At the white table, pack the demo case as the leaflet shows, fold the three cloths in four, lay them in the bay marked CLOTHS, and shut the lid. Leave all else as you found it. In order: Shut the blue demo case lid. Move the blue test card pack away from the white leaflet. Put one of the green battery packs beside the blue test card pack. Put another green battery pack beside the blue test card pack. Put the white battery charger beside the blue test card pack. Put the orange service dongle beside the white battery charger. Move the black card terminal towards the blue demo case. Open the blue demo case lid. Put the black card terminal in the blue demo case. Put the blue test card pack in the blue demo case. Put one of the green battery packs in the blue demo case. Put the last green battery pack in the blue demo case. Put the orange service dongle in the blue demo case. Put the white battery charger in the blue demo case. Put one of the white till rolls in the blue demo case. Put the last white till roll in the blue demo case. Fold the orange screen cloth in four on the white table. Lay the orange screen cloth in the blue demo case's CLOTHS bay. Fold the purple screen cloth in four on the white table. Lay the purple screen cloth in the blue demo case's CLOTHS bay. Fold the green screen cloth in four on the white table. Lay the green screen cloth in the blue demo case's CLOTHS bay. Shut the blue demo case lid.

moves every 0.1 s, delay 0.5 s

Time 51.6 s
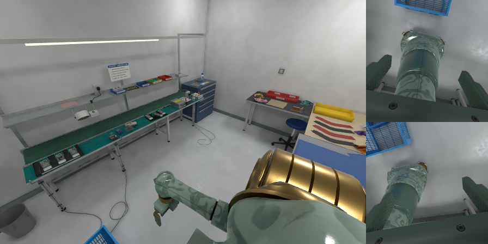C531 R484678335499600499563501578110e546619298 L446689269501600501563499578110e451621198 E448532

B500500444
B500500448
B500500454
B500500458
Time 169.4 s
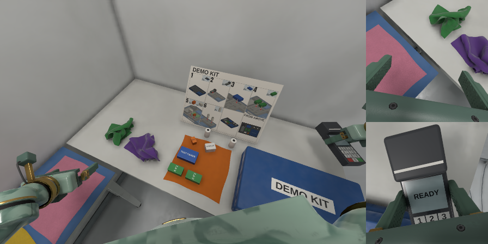C551 R657628322500597524600500500066e616517291 L412620295488574566598501518110e384587196 E488552

R463499492500502500500e503480487
R462498492e504484487
R463499492501502501500e509487482
R463499492501502501500e517493474
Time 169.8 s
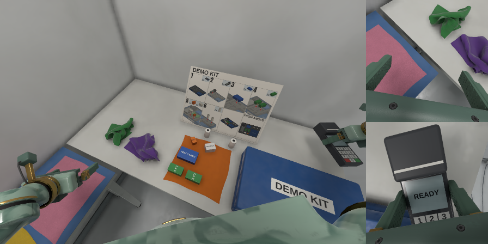C551 R654629321500597524600500499066e611517296 L412620295488574566598501518110e384587196 E488552

R463499491
R463498491500501500500
R463499492500502500500
R463499493500502500500
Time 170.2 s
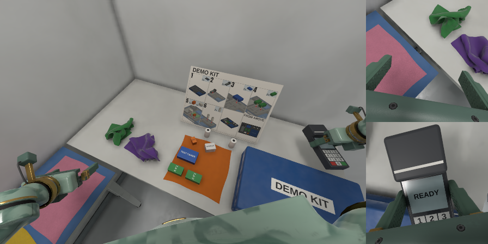C551 R640629319501597524600499497066e614508290 L412620295488574566598501518110e384587196 E488552

R463499493
R463499493500501500500
R462499492500502500500
R463499492501502501500
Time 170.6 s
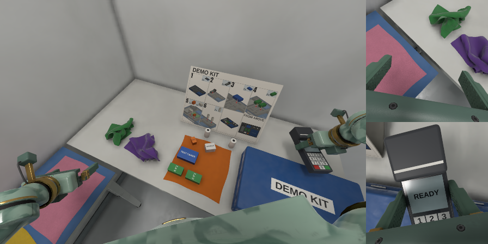C551 R621628315502597524600500495066e623508275 L412620295488574566598501518110e384587196 E488552

R463500493501502501500
R462500494500502500500
R462500495500503500500
R464501496500504500500
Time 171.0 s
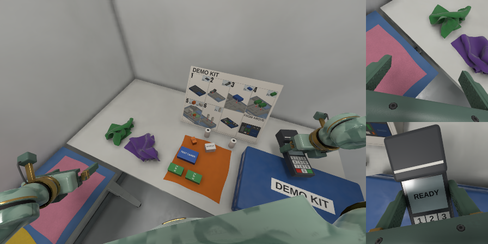C551 R604629312502597524600500492066e629515268 L412620295488574566598501518110e384587196 E488552

R465502496500505500500
R464502497501504500500
R461501498501504500500
R461501498500504500500
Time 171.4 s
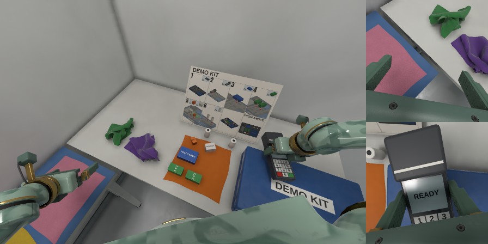C551 R587629309503597524599500489066e633529266 L412620295488574566598501518110e384587196 E488552

R462502497500504500500
R462503497500504500500
R464504497500504500500
R469509496500503500500
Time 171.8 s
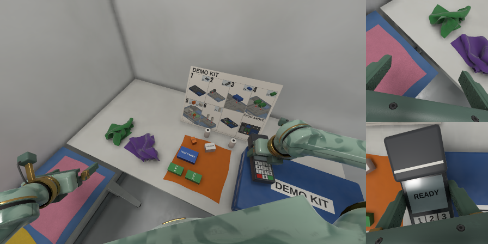C551 R571630308504597524598500482066e630565258 L412620295488574566598501518110e384587196 E488552

R475518494
R483525494500501500500
R490531493
R494535494
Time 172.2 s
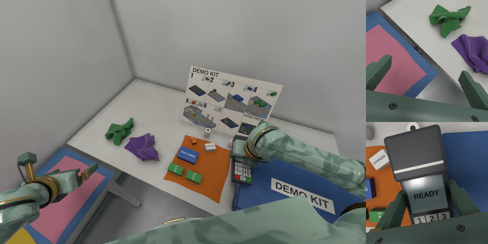C551 R554631307506597523597500476066e616587264 L412620295488574566598501518110e384587196 E488552

R497535497
R500531498
R501525499
R502518500
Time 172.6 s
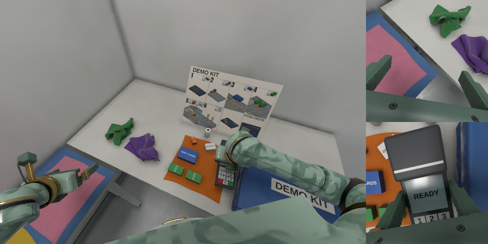C551 R542638305507597523596500472066e605597265 L412620295488574566598501518110e384587196 E488552

R502509499
R501503499
hold
R500500500
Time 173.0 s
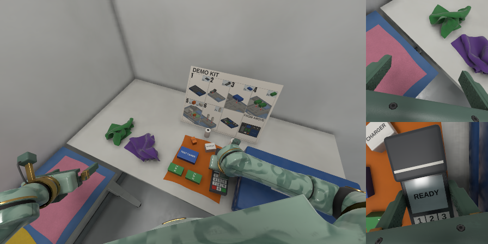C551 R540652304507597523596500472066e602600261 L412620295488574566598501518110e384587196 E488552

hold
hold
R500499500500500500518
hold
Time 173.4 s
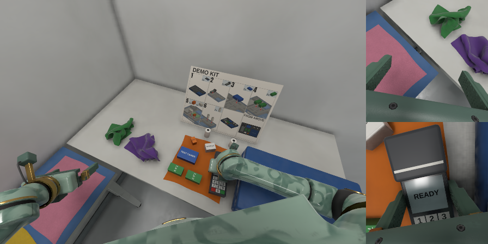C551 R540659303507597523596500472066e602600260 L412620295488574566598501518110e384587196 E488552

hold
hold
hold
hold
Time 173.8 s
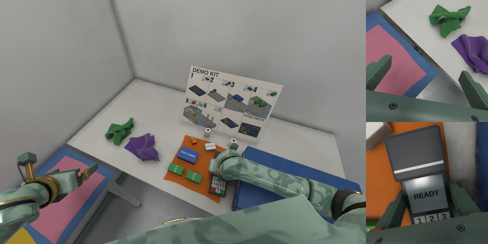C551 R540660304507597523596500472066e602600260 L412620295488574566598501518110e384587196 E488552

R500494499
R500487499
R501478500
R501470500
R501465499500499500500
R504463497500498500495
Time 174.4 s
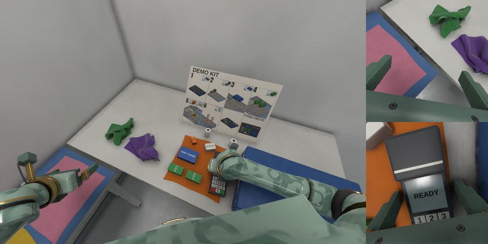C551 R540659304507597523596500472084e602600260 L412620295488574566598501518110e384587196 E488552

R510468493500495500500
R515475490499491499494
R520481486499487499500
R518488488499488500500
